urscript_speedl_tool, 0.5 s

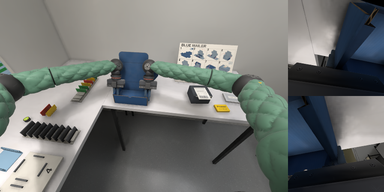R 22 552 564, -6 89 -46, 99 1 -11, 10. L -191 564 598, -6 90 -43, 99 0 -13, 9. Base. Head -7 42. Camera 1391, 0 68 73, 100 0 0

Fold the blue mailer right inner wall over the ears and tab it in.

speedl(in_tool([0.018, 0.000, 0.037, 0.00, 0.00, -0.01]), a=5) # right
rq_move(241) # right
speedl(in_tool([-0.002, 0.000, -0.001, 0.00, 0.00, 0.00]), a=5) # left
rq_move(240) # left
set_base([0.000, 0.000, 0.000])
set_head([0.00, 0.00])
